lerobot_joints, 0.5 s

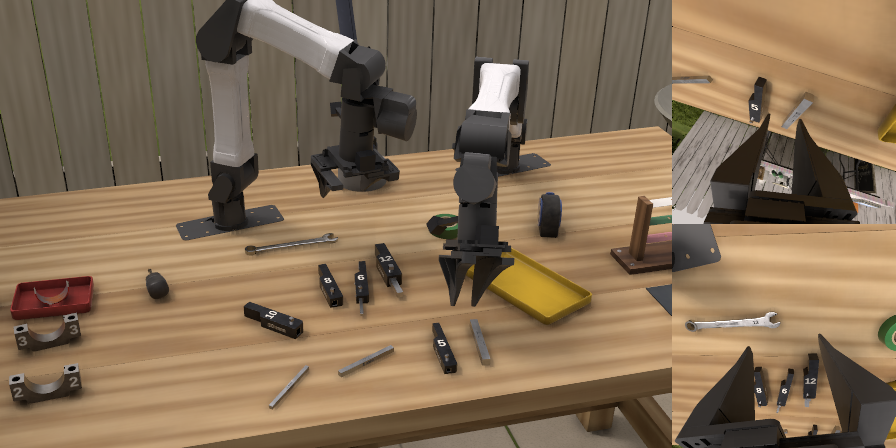R joints 44 1 109 75 89 43, 197 -122 103, -7 -4 -100, -3 100 -4, 75. L joints 37 59 36 55 95 27, 528 -54 54, 46 -24 -85, 19 97 -17, 31. Camera 1518 -643 840, -81 31 -50, 37 93 -2
{"right_j1.pos": 44.0, "right_j2.pos": 0.7, "right_j3.pos": 108.9, "right_j4.pos": 75.0, "right_j5.pos": 88.9, "right_j6.pos": 42.6, "right_grip.pos": 100, "left_j1.pos": 36.6, "left_j2.pos": 58.6, "left_j3.pos": 35.6, "left_j4.pos": 54.8, "left_j5.pos": 94.7, "left_j6.pos": 26.8, "left_grip.pos": 42}

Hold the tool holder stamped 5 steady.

{"right_j1.pos": 44.0, "right_j2.pos": 0.7, "right_j3.pos": 108.9, "right_j4.pos": 75.0, "right_j5.pos": 88.9, "right_j6.pos": 42.6, "right_grip.pos": 100, "left_j1.pos": 40.0, "left_j2.pos": 64.0, "left_j3.pos": 28.7, "left_j4.pos": 53.0, "left_j5.pos": 95.2, "left_j6.pos": 28.4, "left_grip.pos": 42}
